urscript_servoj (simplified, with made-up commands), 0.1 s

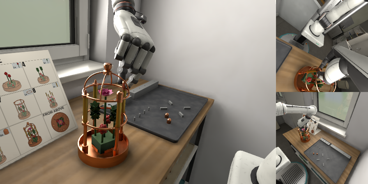R joints 8 22 85 -29 135 136, 525 16 230, 12 26 -96, -94 34 -2, 3, tips 22 49 176, 22 83 178, 9 64 89, -15 61 79, -31 60 72. Torso joints 466. Base. Camera 228 486 412, 44 -82 -36, -86 -50 11
servoj([0.1341, 0.3774, 1.4842, -0.5125, 2.3518, 2.3726])
rq_move(249)
set_thumb([0.022, 0.049, 0.176])
set_index([0.022, 0.083, 0.178])
set_middle([0.009, 0.064, 0.089])
set_ring([-0.015, 0.061, 0.079])
set_little([-0.031, 0.060, 0.072])
set_torso([0.466])
set_base([0.000, 0.000, 0.0000])

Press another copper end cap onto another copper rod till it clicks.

servoj([0.1354, 0.3779, 1.4953, -0.4997, 2.3315, 2.3813])
rq_move(255)
set_thumb([0.022, 0.058, 0.174])
set_index([0.024, 0.074, 0.176])
set_ring([-0.015, 0.062, 0.079])
